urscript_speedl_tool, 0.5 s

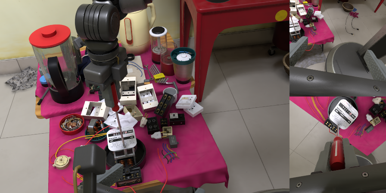R -123 524 597, 0 100 0, 46 0 89, 20. L -19 379 250, 39 49 78, 91 -5 -42, 110. Camera 808, -6 66 75, 100 9 0

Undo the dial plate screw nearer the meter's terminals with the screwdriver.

speedl(in_tool([-0.002, -0.007, -0.001, 0.00, 0.00, -0.95]), a=5) # right
rq_move(255) # right
speedl(in_tool([0.000, 0.000, 0.000, 0.00, 0.00, 0.00]), a=5) # left
rq_move(0) # left
